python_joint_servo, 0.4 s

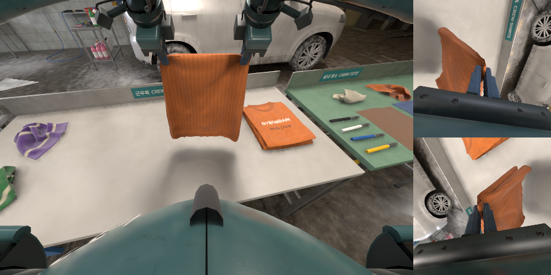R joints 116 30 -92 95 -97 85 -26, 552 -108 1239, 54 0 -84, -84 0 -54, 7. L joints 115 32 -92 94 -96 85 -27, 556 120 1238, 53 0 -85, 85 0 53, 7. Torso joints 466. Base. Head 0 48. Camera 108 0 1392, 67 0 -74, 0 -100 0
right.servo_j([2.016, 0.530, -1.605, 1.650, -1.687, 1.481, -0.445])
right.gripper.move(0.007)
left.servo_j([2.010, 0.556, -1.604, 1.641, -1.680, 1.483, -0.480])
left.gripper.move(0.007)
torso.move(0.466)
base.move(0.000, 0.000, 0.000)
head.move(0.000, 0.837)

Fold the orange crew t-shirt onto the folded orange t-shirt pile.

right.servo_j([2.016, 0.532, -1.605, 1.652, -1.687, 1.480, -0.447])
right.gripper.move(0.005)
left.servo_j([2.010, 0.555, -1.604, 1.641, -1.681, 1.483, -0.477])
left.gripper.move(0.005)
base.move(0.016, -0.071, 0.028)
head.move(-0.003, 0.836)
